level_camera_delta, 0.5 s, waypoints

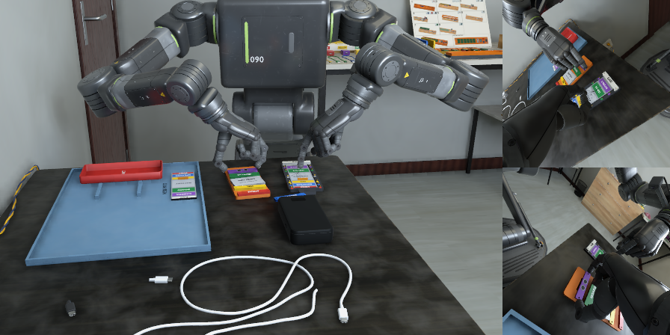R -27 393 1060, 0 100 0, 97 0 26, 40, tips 15 10 116, 15 85 117, 6 43 74, -10 40 64, -22 39 59. L 163 373 1030, 11 99 0, 99 -11 6, 0, tips 33 -77 94, 29 -110 121, 6 -41 64, -10 -37 59, -22 -37 55. Base. Camera 1161, 0 35 94, 100 1 0

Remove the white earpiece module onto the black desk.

R558488541500511500498t500501497i500499498m500500500r500500502l500500500 L503500497500499500500t500500500i500501500m500500500r500500501l500500500 B500500500
